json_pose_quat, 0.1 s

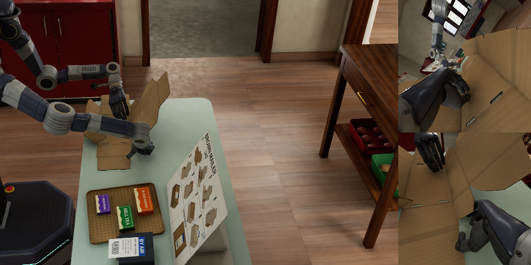R 579 -187 749, -41 10 -91, 58 80 -17, 26, tips 17 18 106, 16 76 107, 6 43 74, -10 40 66, -22 39 59. L 521 57 760, 26 -44 -86, 14 90 -42, 4, tips 14 -38 123, 21 -57 125, 4 -57 125, -12 -58 122, -27 -60 109. Base. Camera 599 -1757 2054, 12 79 -60, 99 -13 4
{"right": {"position": [0.579, -0.187, 0.749], "rotation": [0.214, -0.316, -0.924, 0.019], "gripper": 0.026, "thumb": [0.017, 0.018, 0.106], "index": [0.016, 0.076, 0.107], "middle": [0.006, 0.043, 0.074], "ring": [-0.010, 0.040, 0.066], "little": [-0.022, 0.039, 0.059]}, "left": {"position": [0.521, 0.057, 0.760], "rotation": [0.144, 0.040, 0.963, -0.223], "gripper": 0.004, "thumb": [0.014, -0.038, 0.123], "index": [0.021, -0.057, 0.125], "middle": [0.004, -0.057, 0.125], "ring": [-0.012, -0.058, 0.122], "little": [-0.027, -0.060, 0.109]}, "base": [0.000, 0.000, 0.000]}

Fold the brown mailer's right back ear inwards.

{"right": {"position": [0.552, -0.181, 0.748], "rotation": [0.212, -0.310, -0.927, 0.009], "middle": [0.006, 0.043, 0.075], "little": [-0.021, 0.039, 0.059]}, "left": {"position": [0.516, 0.055, 0.747], "rotation": [0.133, 0.041, 0.965, -0.220], "gripper": 0.026, "thumb": [0.025, -0.017, 0.127], "middle": [0.004, -0.058, 0.125], "little": [-0.028, -0.060, 0.109]}}
